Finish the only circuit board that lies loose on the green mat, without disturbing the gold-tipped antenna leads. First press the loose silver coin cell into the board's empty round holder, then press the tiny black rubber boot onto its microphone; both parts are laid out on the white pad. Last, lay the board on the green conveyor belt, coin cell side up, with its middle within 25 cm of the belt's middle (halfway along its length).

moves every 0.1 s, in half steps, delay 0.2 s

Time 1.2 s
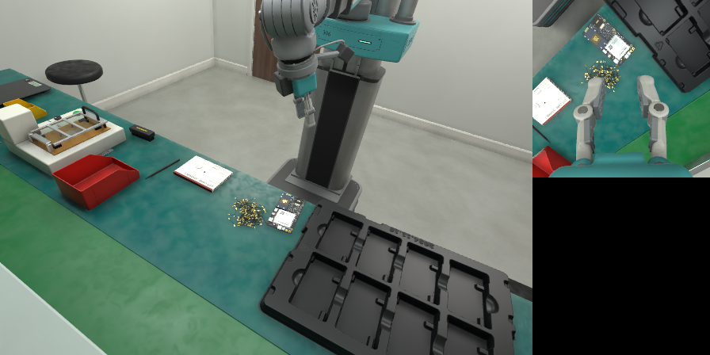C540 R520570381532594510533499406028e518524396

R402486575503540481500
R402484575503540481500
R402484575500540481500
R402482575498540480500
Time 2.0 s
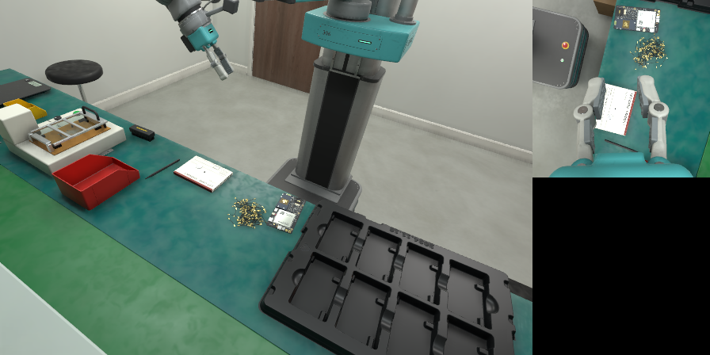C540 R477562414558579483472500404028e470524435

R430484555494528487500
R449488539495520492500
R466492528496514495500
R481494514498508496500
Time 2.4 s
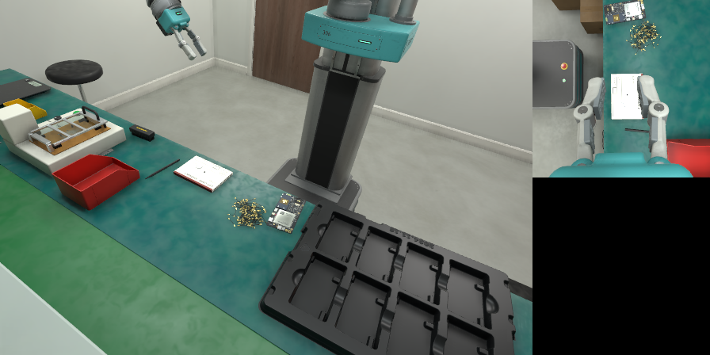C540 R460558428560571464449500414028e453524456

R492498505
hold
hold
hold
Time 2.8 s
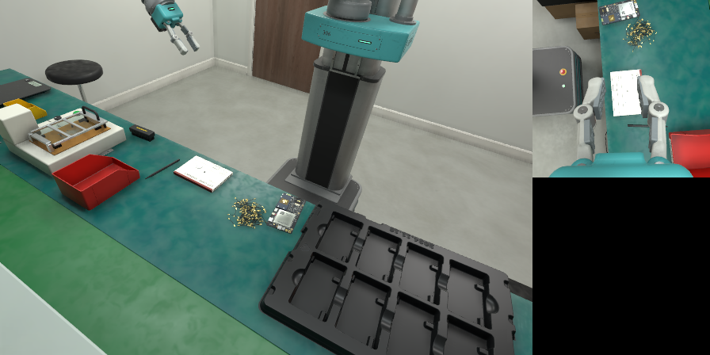C540 R456557431560569460445500417028e449524461

R500502500
R500508500
R500516500e502516501
R500524500e502524501
R500530500e502530501
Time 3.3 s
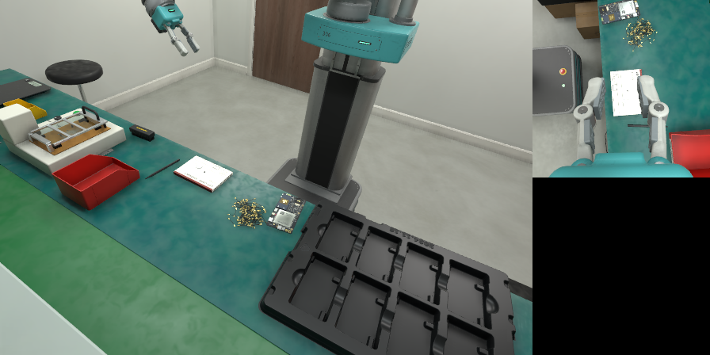C540 R456559431560569460445500417028e449524461

R500538500e502536501
R500546500e503542499
R500552500e506544499
R500558500e506544499
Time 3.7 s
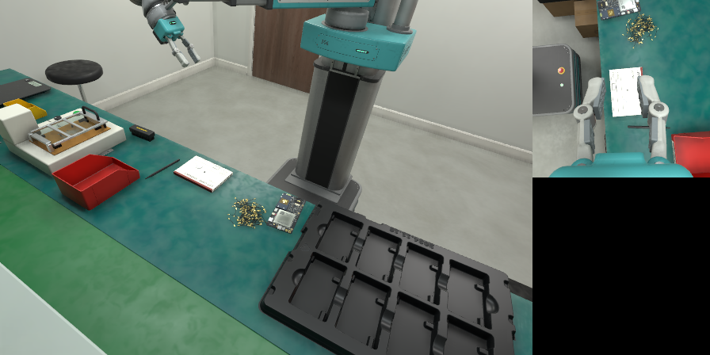C540 R456566431560570460445500417028e449531461

R500556500e506544499
R500554500e504544500
R500550500e502544501
R500552500e502544501
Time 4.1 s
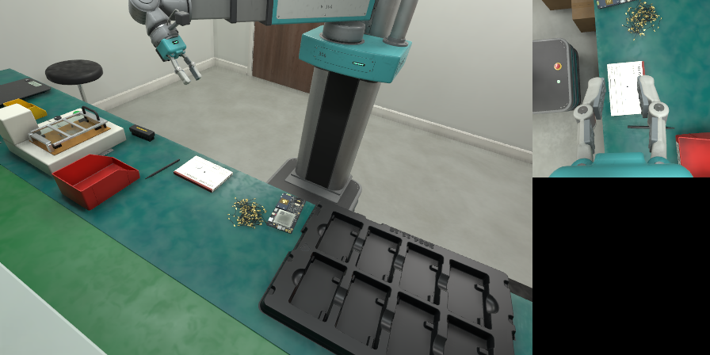C540 R456577431559571461445500417028e449541461

R500552500e502544501
R502552501e502544501
R502552501e502544501
R500552500e502544501
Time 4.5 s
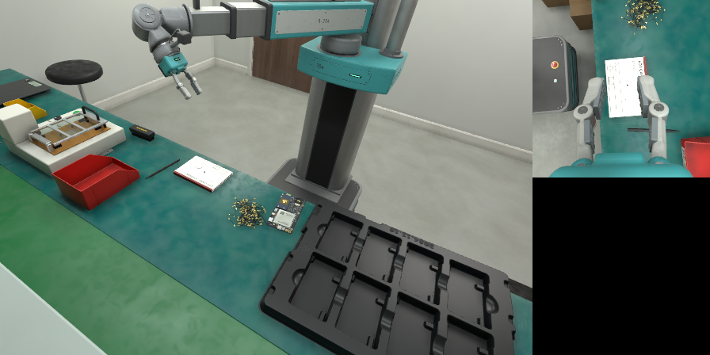C540 R456587431559571461445500417028e449551461

R498552499e502544501
R500554500e503544499
R500554500e503544499
R500550500e502544501
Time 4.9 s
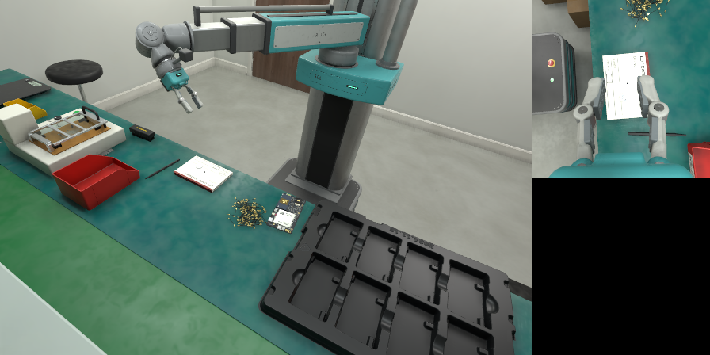C540 R456597431559571461445500417028e449561461

R500550500e502544501
R500554500e502544501
R500554500e503544499
R500552500e502544501
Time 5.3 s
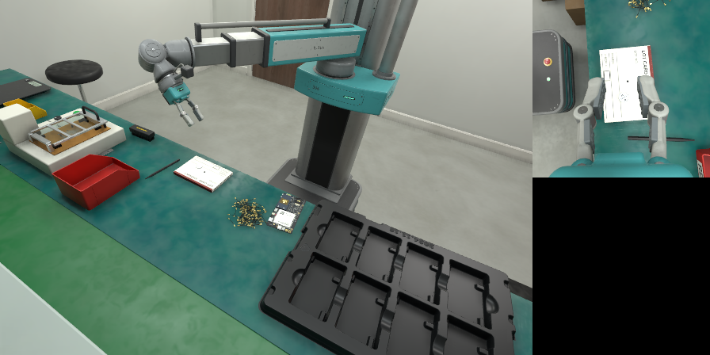C540 R456607431559571461445500417028e449571461

R500550500e502544501
R500550500e502544501
R500552500e502544501
R500554500e503544502
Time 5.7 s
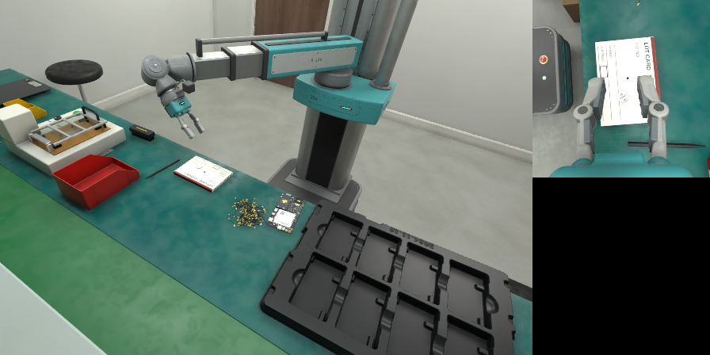C540 R456617430559571461445500417028e449581461

R500552500e502544501
R500550500e502544501
R500552500e502544501
R500550500e502544501
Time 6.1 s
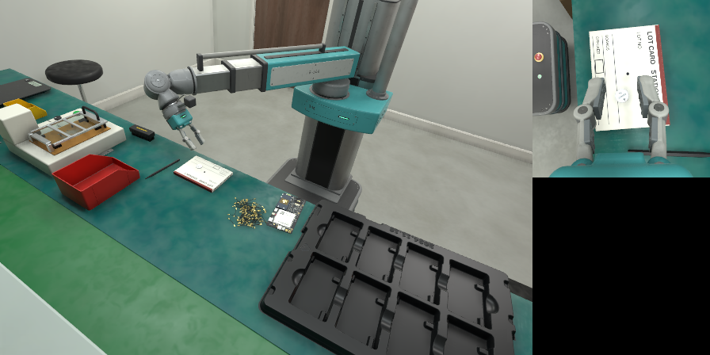C540 R456627430559571461445500417028e449591461

R502546501e501544503
R500536500e498542503
R500526500e498530503
R499516502e501516503
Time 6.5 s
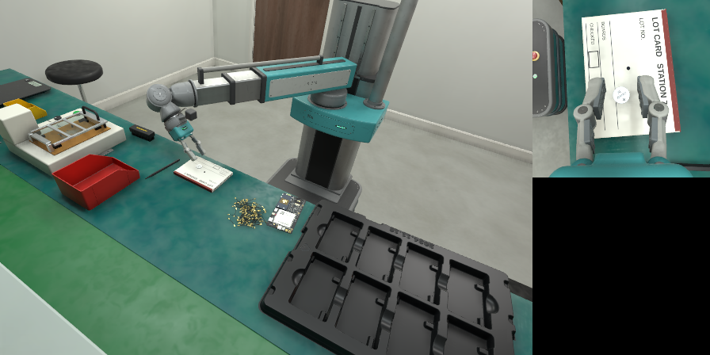C540 R456636431560570461445500417028e449601461

hold
R500502500
hold
hold
R500500500
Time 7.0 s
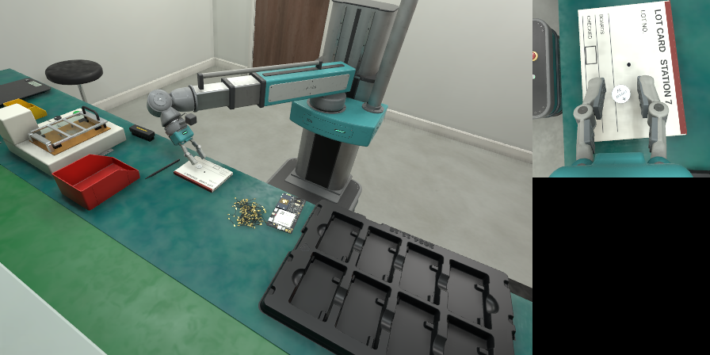C540 R456639431560569460445500417028e449605461

R501500503
hold
R499500502
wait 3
R500502500
hold
R500504500
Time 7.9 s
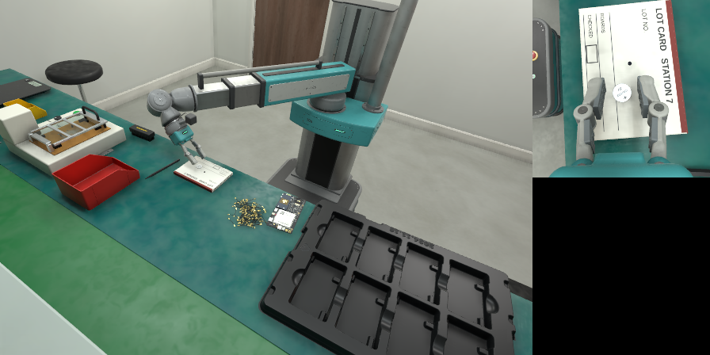C540 R456639431560570460445500417028e449605462

R500504500
R500506500
R500508500
R500510500
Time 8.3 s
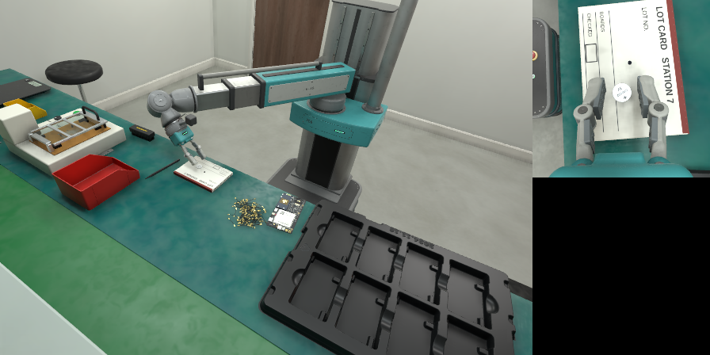C540 R456640431560569460445500417028e449606462

R500510500
R500510500
R500508500
R500508500
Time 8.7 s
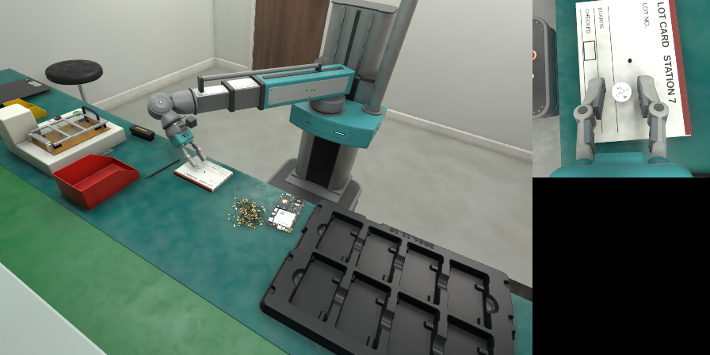C540 R456642431560569460445500417028e449608462

R500508500
R500508500
R500506500
R500504500
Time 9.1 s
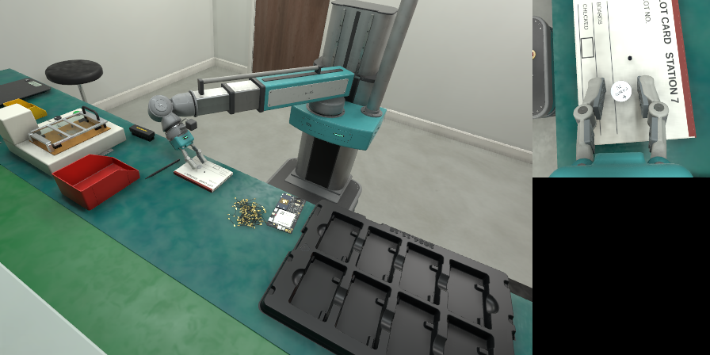C540 R456644431560569460445500417028e449610462

R500502500
R500500500
hold
hold
hold
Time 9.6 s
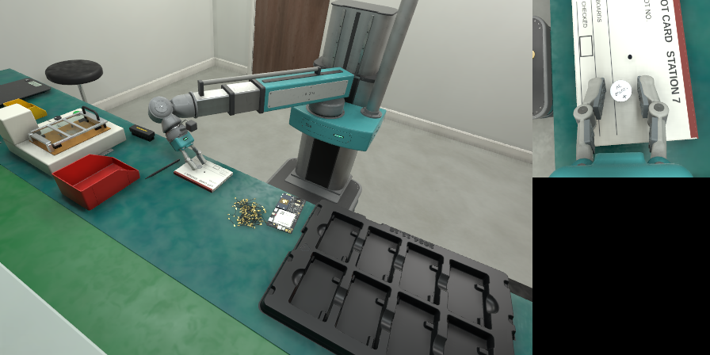C540 R456645431560569460445500417028e448611462

hold
R500500500500500500490
R500500500500500500490
R500500500502500501490
R500500500502500501490
R501500498500500500480
hold
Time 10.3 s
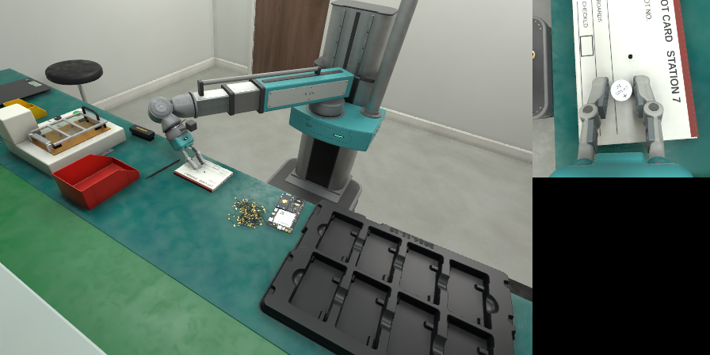C540 R456644431560569460445500417020e448611462

hold
hold
hold
hold
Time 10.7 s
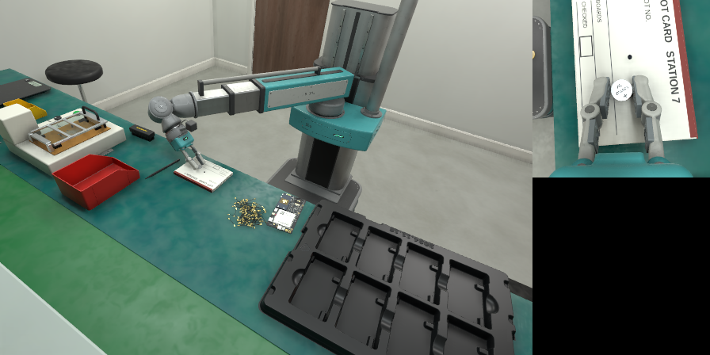C540 R456644431560569460445500417019e449611462

R500496500
R500486500e500486500
R500476500e500476500
R500476500e500474500
R500486500e500486500
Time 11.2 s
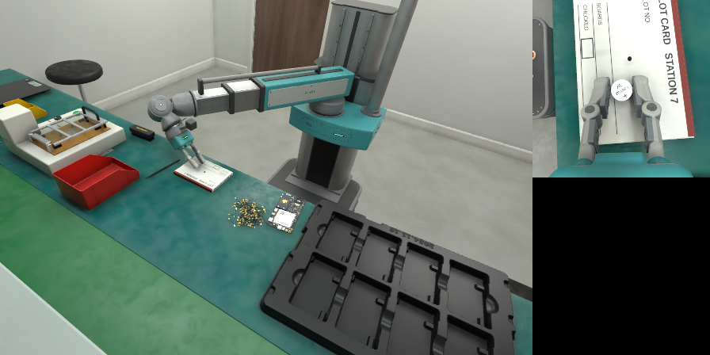C540 R456643431560569460445500417019e449610462

hold
hold
R528500489500498500500
R559500478500496500500
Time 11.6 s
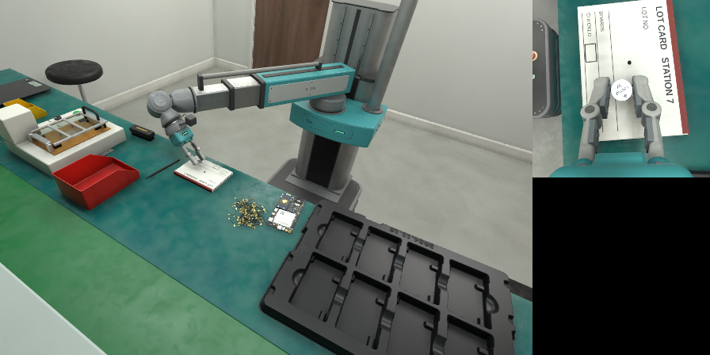C540 R456640431560569460445500417019e449606462

R587500468500494500500
R600500462500492500500
R610500458500492500500
R610498458500492500500
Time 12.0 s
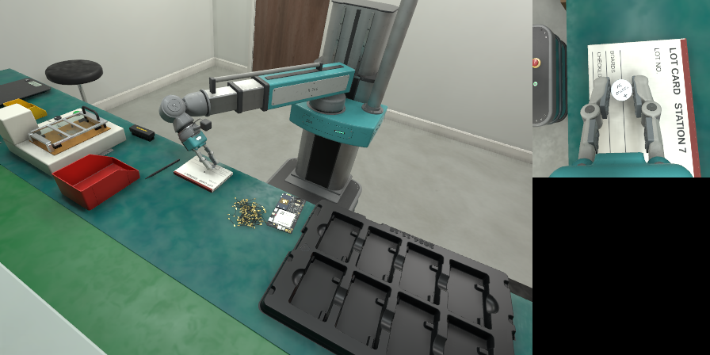C540 R470640426562569463448500415019e458606458

R611498457498492499500
R610498458500492500500
R610498458500492500500
R610498458500492500500
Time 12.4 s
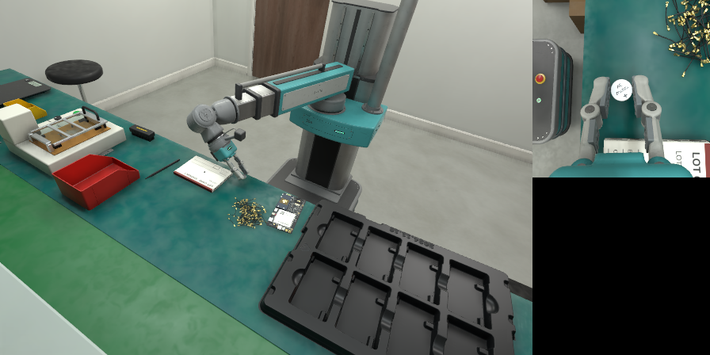C540 R494640416564570467453500411019e479606449

R610498458500492500500
R605498458498492499500
R590498463498492499500
R570498471498494499500
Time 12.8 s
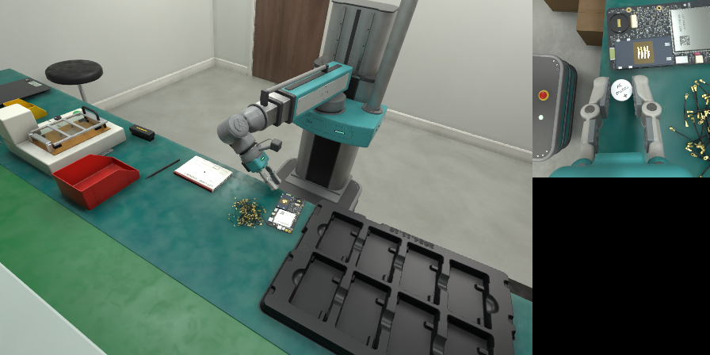C540 R518640407565570471459500409019e499606441

R550498482
R532498487500498500500
R514498492
hold
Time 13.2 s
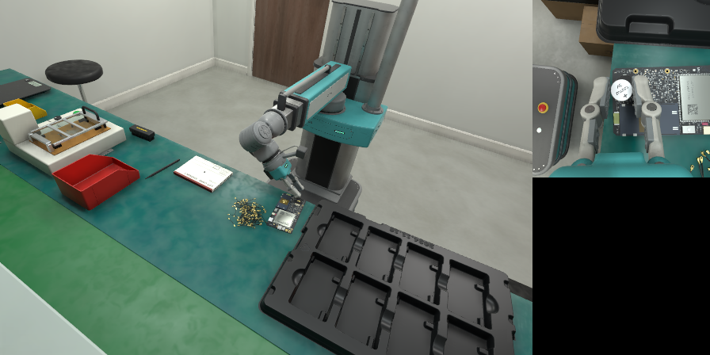C540 R532640402567570473463500407019e513606436

hold
R500500500
R500502500
R500510500e500510500
R500520500e498522499
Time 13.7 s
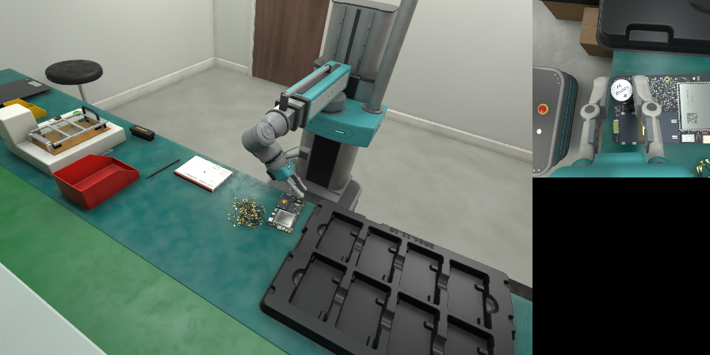C540 R533640401567570473463500407019e514606435

R500526500e500526500
R500520500e500522500
hold
hold
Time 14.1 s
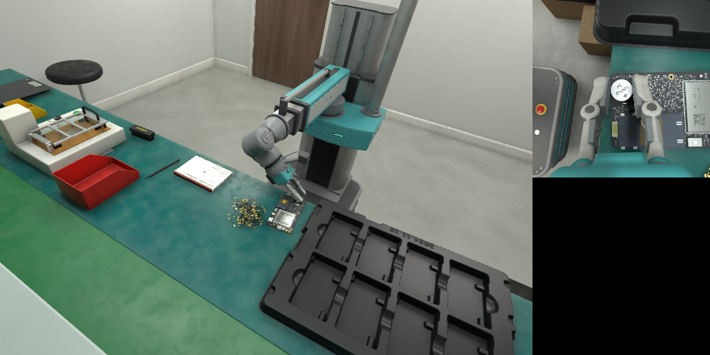C540 R533644401567570473463500407019e514610435

hold
hold
R498500499
R497500498
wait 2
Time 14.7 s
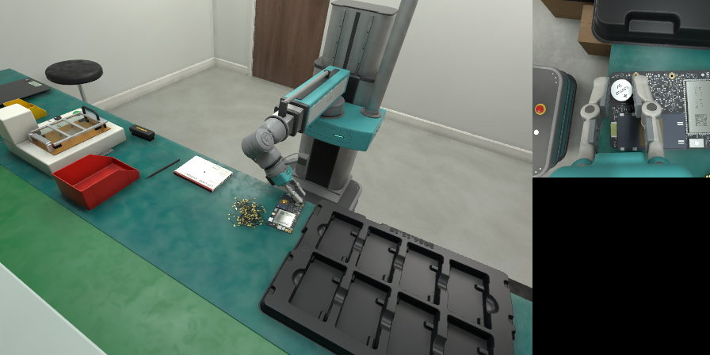C540 R533645401567570473463500407019e514611435

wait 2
R500502500
R500504500
R500504500
R500502500
R500500500
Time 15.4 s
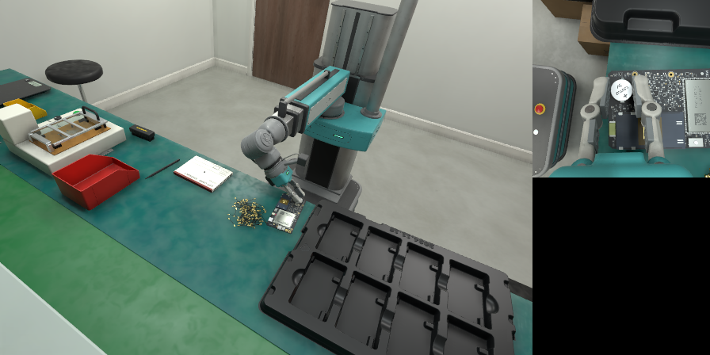C540 R533645401567570473463500407019e514611434

hold
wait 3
R500500500500500500510
R500500500500500500505
hold
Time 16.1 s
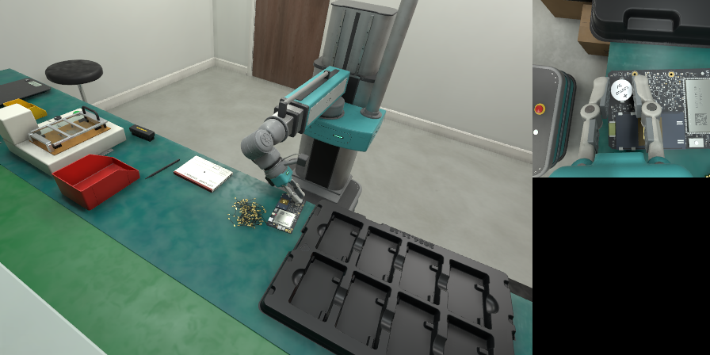C540 R533645401567570473463500407019e514611434

hold
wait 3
R500494500
R500490500
R500492500
